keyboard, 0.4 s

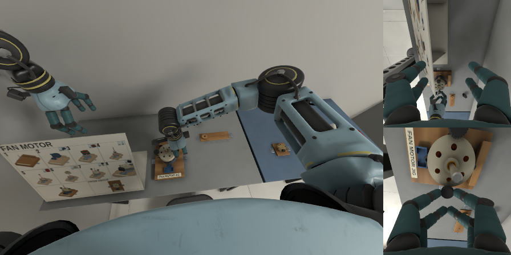R -51 542 235, 8 100 2, -26 0 97, 19, tips 18 -17 130, 19 18 131, -19 7 127, -19 -7 127. L -358 337 250, 0 100 0, -11 0 99, 77, tips 18 47 131, 19 -47 131, -19 -47 131, -19 46 131. Base. Head -8 57. Camera 1451, 0 84 54, 100 0 0

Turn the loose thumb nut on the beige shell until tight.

R> a4 s12 e44 x15 thumb 0 -4 2 index 0 6 3 middle 0 1 1 ring 0 -1 1 L> x1
